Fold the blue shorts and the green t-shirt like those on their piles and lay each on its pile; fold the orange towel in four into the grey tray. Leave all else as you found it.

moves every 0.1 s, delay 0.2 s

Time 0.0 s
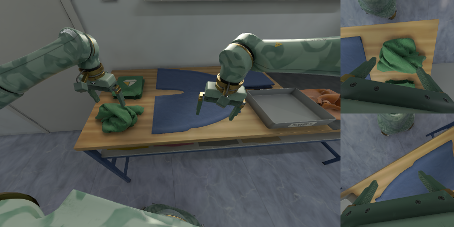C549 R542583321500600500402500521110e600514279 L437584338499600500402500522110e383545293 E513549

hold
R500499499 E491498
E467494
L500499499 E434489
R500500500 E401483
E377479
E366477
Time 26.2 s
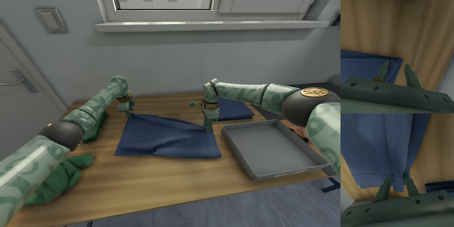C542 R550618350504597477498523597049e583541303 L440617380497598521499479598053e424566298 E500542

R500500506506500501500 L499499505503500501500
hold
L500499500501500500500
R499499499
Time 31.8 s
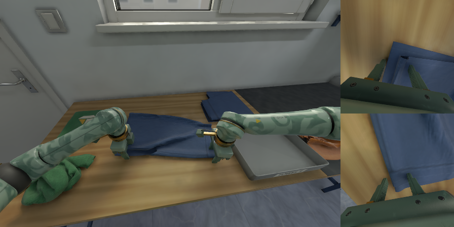C542 R549621316499600508501492600052e613541287 L452621320499600506495494600061e395580275 E500542

L500502500500500500497
hold
hold
R501503498498500500491 L501502500500500500490
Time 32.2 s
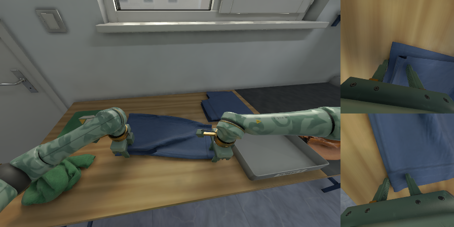C542 R549621316499600508501492600043e613541287 L452621320499600507495493600049e395580275 E500542

hold
R501503498499500500497
hold
R501503498498500500490 L500502499499500500490
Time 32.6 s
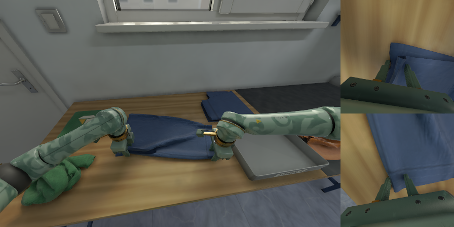C542 R549621316499600508501492600035e613541287 L452621321499600507495492600039e395580275 E500542

R501503498498500500490
hold
hold
R500504498499500500490 L500502499499500500490
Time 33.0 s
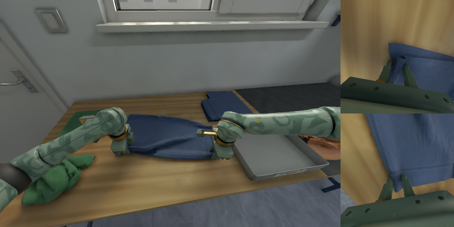C542 R549621316499600508501492600025e613541287 L452621321499600508495492600030e395580275 E500542

R500504498499500500490
R501504498499500500490 L500503498499500500497
R501504498
R501504498498500500492 L500503498499500500490
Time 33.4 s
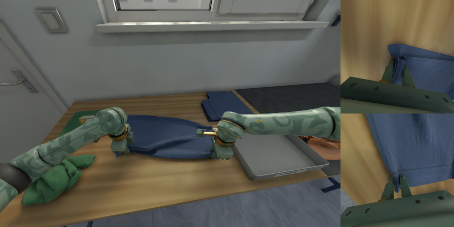C542 R549621316499600508501492600016e613541287 L452621321499600508495492600021e395580275 E500542

hold
L500504499499500500495
hold
R501504498499500499495 L500503499499500500494
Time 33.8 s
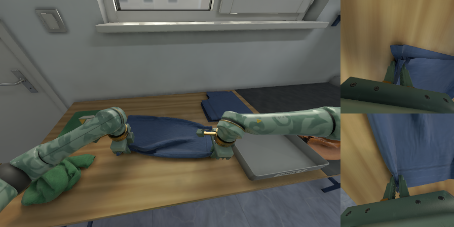C542 R549621316498600508501492600010e613541287 L452621321499600508495492600012e395580275 E500542

R501504498499500499495 L500503499499500500494
R501504498499500500495 L500503499499500500495
L500503499499500500495
hold
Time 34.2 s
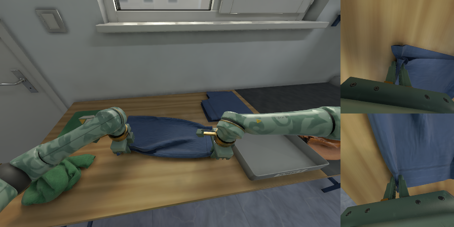C542 R549621316499600508501492600009e613541287 L452621321499600508495492600009e395580275 E500542

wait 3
R501499500501500500500 L499496501502500501500
R501494502503500500500 L499489504505500501500
R500489504505500501500 L499484505506500501500
R500487505506500501500 L499483504506500501500
